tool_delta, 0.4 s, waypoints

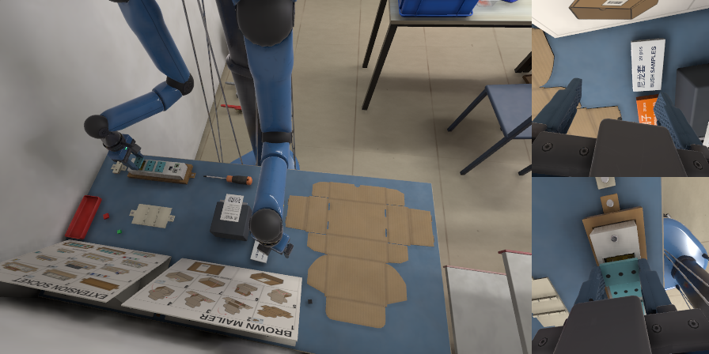R -600 842 510, 0 100 0, 17 0 99, 45. L -60 814 168, 0 100 0, -87 0 50, 94. Base. Camera 921, -9 89 44, 99 10 0

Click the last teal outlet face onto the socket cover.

R500499509500500499490 L500500500 B500500500
